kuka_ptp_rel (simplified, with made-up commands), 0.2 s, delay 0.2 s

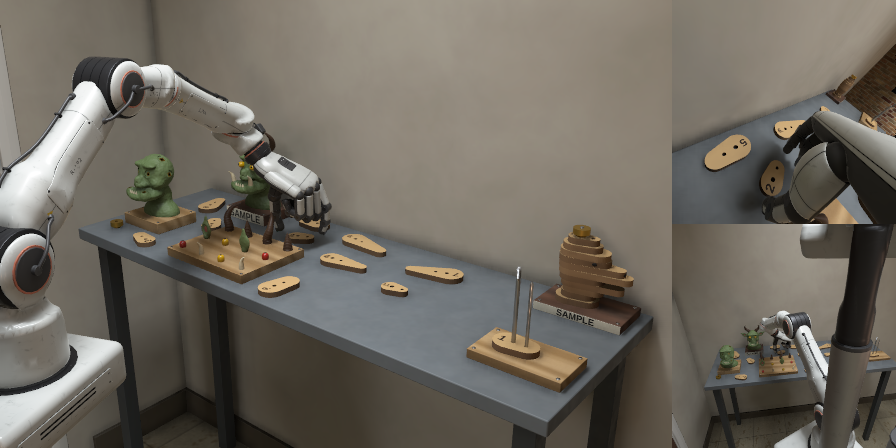R joints 6 45 70 -63 70 87, 785 -199 901, 13 -1 -99, 4 -100 1, 57, tips 21 12 177, 21 118 178, 9 62 105, -14 57 93, -31 55 85. Torso joints 489. Base. Camera -757 -810 1513, 89 30 -35, 32 -95 -1

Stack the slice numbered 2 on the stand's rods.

PTP_REL {A1 -0.06, A2 0.41, A3 0.06, A4 -0.08, A5 -0.37, A6 0.56}
GRIP(50.1)
SET_index({index_x 0.0, index_y 0.5, index_z 1.0})
SET_middle({middle_x -1.0, middle_y 0.2, middle_z 0.0})
SET_ring({ring_x 0.0, ring_y 0.0, ring_z 1.0})
SET_little({little_x 0.8, little_y 0.0, little_z -0.1})
